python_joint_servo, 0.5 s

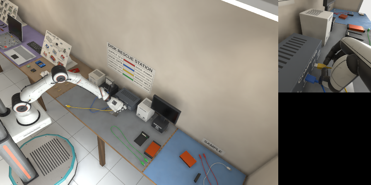R joints 19 50 91 87 -26 -9, 769 -313 32, 48 4 -88, 14 -99 2, 0, tips 23 52 154, 26 83 157, 9 64 89, -14 61 79, -31 59 72. Torso joints 564. Base. Camera -63 -1170 1550, 53 43 -73, 71 -69 11
arm.servo_j([0.340, 0.879, 1.594, 1.516, -0.452, -0.164])
arm.gripper.move(0.000)
arm.move_thumb(0.023, 0.052, 0.154)
arm.move_index(0.026, 0.083, 0.157)
arm.move_middle(0.009, 0.064, 0.089)
arm.move_ring(-0.014, 0.061, 0.079)
arm.move_little(-0.031, 0.059, 0.072)
torso.move(0.564)
base.move(0.000, 0.000, 0.000)

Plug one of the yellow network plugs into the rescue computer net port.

arm.servo_j([0.336, 0.889, 1.572, 1.553, -0.453, -0.200])
arm.move_thumb(0.028, 0.080, 0.138)
arm.move_index(0.031, 0.056, 0.139)
arm.move_middle(0.009, 0.063, 0.090)
arm.move_ring(-0.014, 0.060, 0.080)
